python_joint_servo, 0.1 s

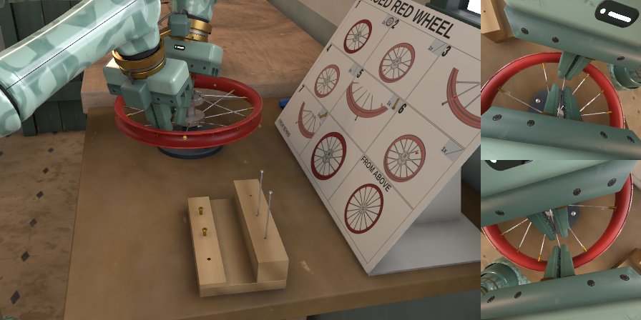R joints 90 -4 -67 71 -140 106 133, 536 132 75, 4 34 -94, 99 -12 0, 3. L joints 95 45 -76 94 -107 101 102, 542 169 78, -6 -41 -91, -99 10 2, 10. Torso joints 224. Base. Camera 806 -490 406, -19 84 -50, 97 24 3
right.servo_j([1.579, -0.078, -1.174, 1.241, -2.439, 1.858, 2.325])
right.gripper.move(0.003)
left.servo_j([1.661, 0.792, -1.318, 1.641, -1.875, 1.754, 1.772])
left.gripper.move(0.010)
torso.move(0.224)
base.move(0.000, 0.000, 0.000)

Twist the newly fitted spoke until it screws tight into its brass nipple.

right.servo_j([1.579, -0.076, -1.174, 1.243, -2.438, 1.859, 2.325])
right.gripper.move(0.000)
left.servo_j([1.756, 0.584, -1.495, 1.201, -1.769, 2.155, 1.611])
